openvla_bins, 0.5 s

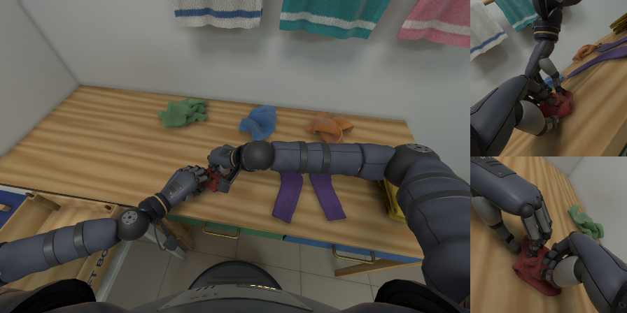R -51 54 629, -8 54 84, -78 -56 29, 4, tips 15 37 125, 21 57 125, 4 56 125, -12 57 122, -28 59 109. L -95 88 603, 42 6 91, -50 85 18, 20, tips 15 -29 125, 21 -64 125, 3 -64 125, -13 -65 122, -27 -67 109. Base. Head 0 54. Camera 1356, 0 -58 -81

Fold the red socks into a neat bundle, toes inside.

128 129 130 128 128 128 12 128 128 128 128 128 128 128 128 128 128 128 128 128 128 128 128 128 128 128 128 128 52 128 128 128 128 128 128 128 128 128 128 128 128 128 128 128 128 128 128 128 128
